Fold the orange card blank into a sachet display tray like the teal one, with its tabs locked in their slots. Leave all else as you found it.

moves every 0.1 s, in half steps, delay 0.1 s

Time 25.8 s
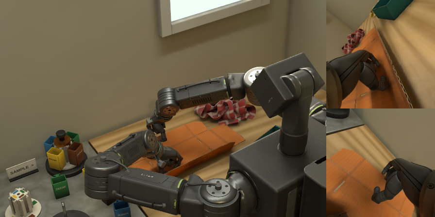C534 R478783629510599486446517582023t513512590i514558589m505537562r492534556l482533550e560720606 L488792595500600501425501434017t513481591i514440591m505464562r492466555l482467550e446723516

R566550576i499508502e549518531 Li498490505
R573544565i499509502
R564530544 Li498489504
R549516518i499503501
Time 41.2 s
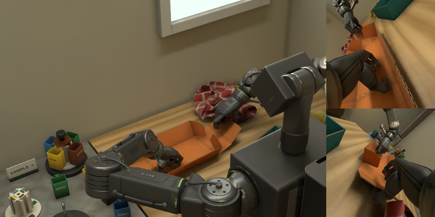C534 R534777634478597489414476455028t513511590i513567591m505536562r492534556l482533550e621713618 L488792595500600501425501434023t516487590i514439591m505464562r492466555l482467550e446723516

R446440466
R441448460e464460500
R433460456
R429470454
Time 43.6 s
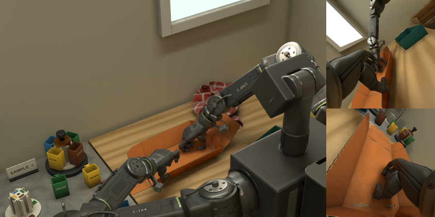C534 R508792620499600501402500481017t514519588i514559589m505536563r492534556l482533550e587703615 L490771574531586540446551433024t513486590i513435591m505464562r491466555l482467550e441730474

Rt500501502i500500502m500500499r500500499l500500499
Rt500504501i500497501m500500497r500500497l500500498 L498500501
Rt501507500i501495500 L500516503
Rt501505501m500500497r500500497l501500498 L502544506
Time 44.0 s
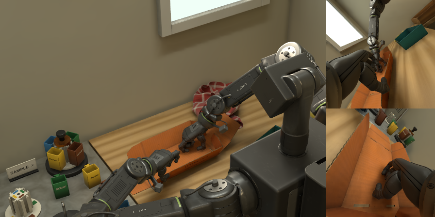C534 R508792620499600501402500481014t513520587i515558588m505537561r492534554l482533549e587703615 L490771574532586540446551433024t513486590i513435591m505464562r491466556l482467550e441730474

Ri500497502m500500497l501500498 L500554507
Rt501501503i500499503r500500498 L495542509502500499500
Rt500499503i499500503m500500497r500500498l500500498 L484522515502504499500e500514510
Rt500498503i499501503 L473508524500506500500
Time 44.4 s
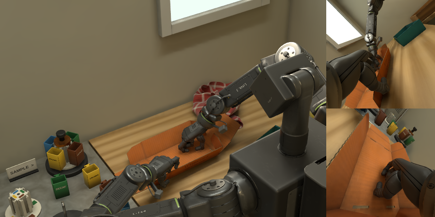C534 R507792620499600501402499481011t514523587i515557588m505537557r492534551l483533546e587704616 L489779576533586540446552434024t513486590i513435591m505464562r491466556l482467550e442735476

Rt500497503i499502503r500501499l500501499 L465502537498508501500
Rt500496503m500500501l500501500 L463498551498510501500
Ri499503503m500500502r500501501l500500501 L470500563497510502500
Rm500500503r500500502l500499502 L482502575495512504500
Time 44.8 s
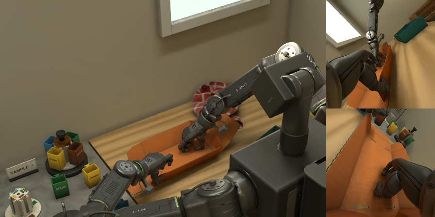C534 R507792620499600501402499481011t513523587i515557588m505537556r492534550l482534546e587704616 L484779582534586538443551436024t513487590i513435591m505464562r491466556l482467550e442736480

Rm500500503r500500502 L501510580493512508500
Rr500500502l500500502 L521518580491514512500
Rt500496504m500500502 L538524572490516513500e514494600
Rr500500502 L551528559488516514500
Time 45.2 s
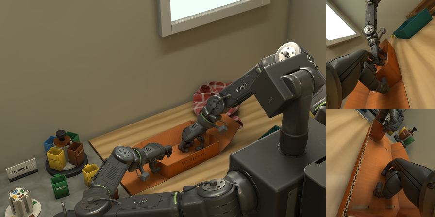C534 R507792620499600501402499481011t513523587i515557588m505537560r492534553l482533548e587704616 L484781595533589532435546439025t514487590i513435591m505464562r491466556l482467550e442738495

L560526539491514512500
Rm500500501l500500501 L566522517493512510500
L562516498t500499500m500500501
L551510488497506502500
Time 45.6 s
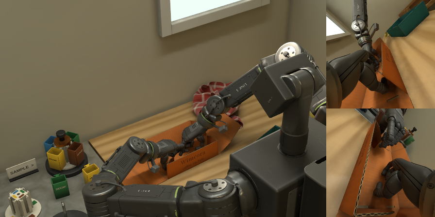C534 R507792620499600501402499481011t513523587i515557588m505536561r492534554l482533549e587704616 L494785600530592524427538443025t513487590i513435591m505464562r491466556l482467550e445737508

L533504487
L514500495
L488488501503496498500
L463472508505488494500
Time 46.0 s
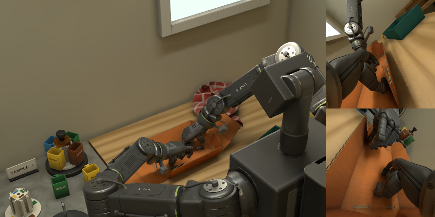C534 R507792620499600501402499481011t513523587i515557588m505536561r492534554l482533549e587704616 L499786598530593523426537444024t513486590i513435591m505463563r491466556l482467550e446736510

L450444503508482491500e486486463
L447412493510478487500e480468445
L442408494513476490500e481464446
L432436510512474493500
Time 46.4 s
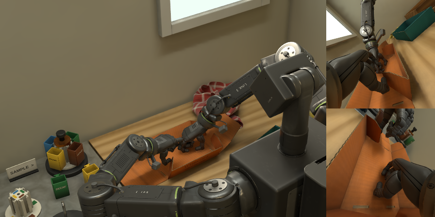C534 R507792620499600501402499481011t513523587i515557588m505536561r492534554l482533549e587704616 L490773598532589532436545438024t513486590i513435591m505463563r491466556l482467550e442732501

L416470539512474499500
L401494571512474503500
L391502594513474507500e515520552
L388506607514476512500e522522571
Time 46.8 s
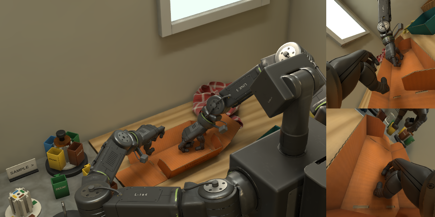C534 R507792620499600501402499481011t513523587i515557588m505536561r492534554l482533549e587704616 L476769606527587542445549433024t513486590i513435591m505463563r491466556l482467550e442733501

L398508601514478512500e526520573
L419512585510482510500
L445528560508486507500
L470552533
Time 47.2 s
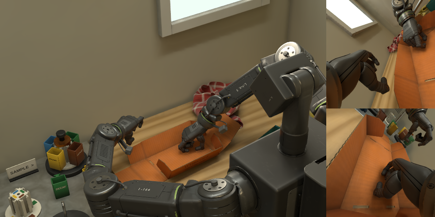C534 R507792620499600501402499481011t513523587i515557588m505536561r492534554l482533549e587703616 L458771624517585551451552430024t513486590i513435591m505463563r491466556l482467550e448737514

L489558509
L500542490
L506520472
L514508459
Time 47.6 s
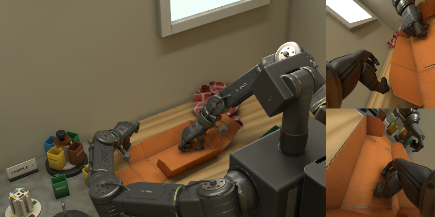C534 R507792620499600501402499481011t513523587i515557588m505536561r492534554l482533549e587703616 L457778624515584552451552430024t513486590i513435591m505463563r491466556l482467550e449742515

L525502450498500501500
L539500445e476480443
L554502449497500502500
L568508458492500503500
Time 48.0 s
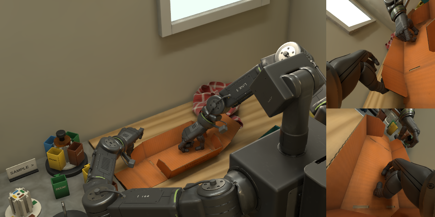C534 R507792620499600501402499481011t513523587i515557588m505536561r492534554l482533549e587703616 L461779615514585552451551429024t513486590i513435591m505463563r491466556l482467550e446741506

L579516475489502506500
L585522493486502508500t501501500
L580526512486502508500
L570528529486500508500
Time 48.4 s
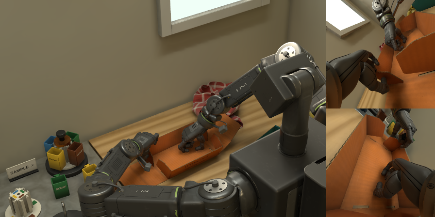C534 R507792620499600501402499481011t513523587i515557588m505536561r492534554l482533549e587704616 L474781611511588546449545427025t513487590i513435591m505463563r491466556l482467550e443733504

L551526547488500507500t501500500
L532520558492500506500r501501501
L515512556495500504500e527500558
L506512544t500498500m500501500e521510544
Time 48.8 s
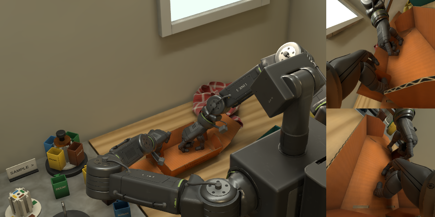C534 R507792620499600501402499481011t513523587i515557588m505536561r492534554l482533549e587704616 L483784619507591541447538424027t515488591i513435591m505462563r492467555l482467550e448725519

Lt499498500e511512517
L501508504
L495494484503500498500t498498500m500502499
L486476465508500494500t498497500
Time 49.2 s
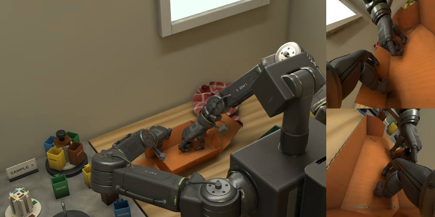C534 R507792620499600501402499481011t513523587i515557588m505536561r492534554l482533549e587704616 L483784621507591541447538424025t514487591i513435591m505463563r492466556l482467550e449725521

L473446458511500491500
L461412459514500489500
L465410471513500490500m500501499
L479438483t500501500m500499500
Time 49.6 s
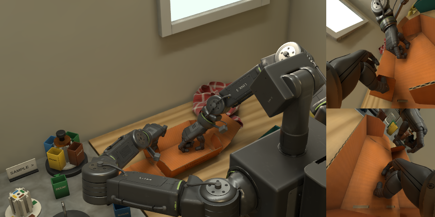C534 R507792620499600501402499481011t513523587i515557588m505536561r492534554l482533549e587703616 L479774615510588546449545426023t513485591i513435591m505464562r492467556l482467550e445725512

hold
hold
hold
hold
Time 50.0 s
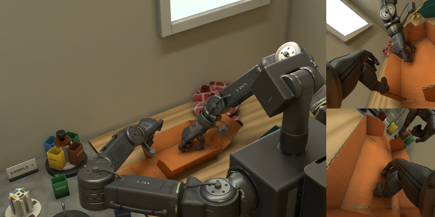C534 R507792620499600501402499481011t513523587i515557588m505536561r492534554l482533549e587703616 L477769614512587548450547428024t513486591i513435591m505463562r492467556l482467550e443724507

hold
hold
L498502504
hold
